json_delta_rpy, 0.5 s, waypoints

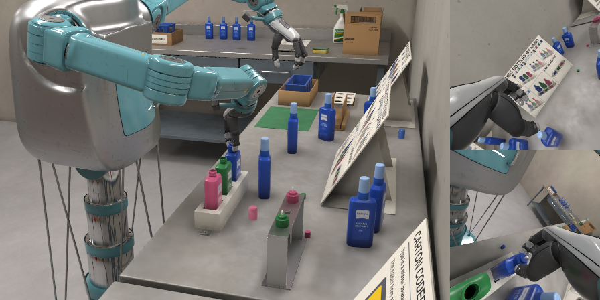R 373 53 145, 0 -1 -100, -49 87 -1, 19, tips 14 30 124, 22 65 125, 4 63 124. L 454 382 309, 0 0 -100, -97 26 0, 48, tips 15 -15 124, 21 -78 125, 4 -78 125. Base. Camera 761 -1314 649, -27 90 -34, 96 29 -1

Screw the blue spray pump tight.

{"right": {"position": {"x": -1.6, "y": 0.1, "z": -0.5}, "rotation": {"roll": 0.2, "pitch": 0.5, "yaw": -40.3}, "grip": 0.04, "thumb": {"thumb_x": 3.1, "thumb_y": 19.7, "thumb_z": -6.0}, "index": {"index_x": -1.0, "index_y": -12.4, "index_z": -3.9}, "middle": {"middle_x": 0.3, "middle_y": -4.3, "middle_z": -1.4}}, "left": {"position": {"x": 0.1, "y": 0.1, "z": -0.1}}}
